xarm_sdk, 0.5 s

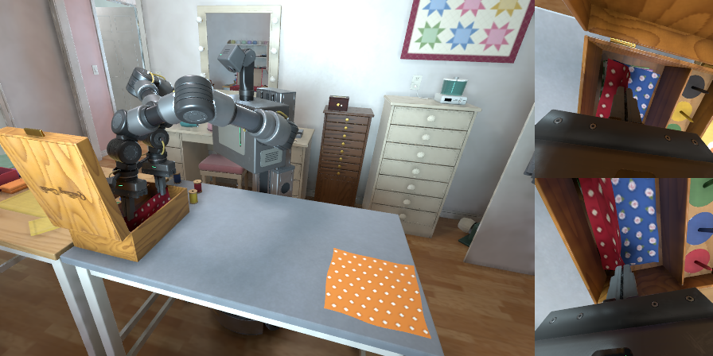R 469 49 112, 3 2 -100, 59 -81 0, 2. L 607 151 112, 14 10 -99, 59 -81 0, 2. Base. Camera 720 972 590, -58 -70 -42, -78 62 3
right.set_servo_cartesian([468.5, 48.5, 111.8, -179.8, -2.0, 36.3])
right.set_gripper_position(15)
left.set_servo_cartesian([606.8, 150.5, 112.0, -180.0, -9.9, 36.2])
left.set_gripper_position(15)
base.move(0.0, 0.0, 0.0)

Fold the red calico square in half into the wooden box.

right.set_servo_cartesian([483.2, 28.8, 87.9, -179.8, -2.1, 36.3])
right.set_gripper_position(0)
left.set_servo_cartesian([621.0, 130.4, 88.1, -180.1, -10.0, 36.2])
left.set_gripper_position(0)
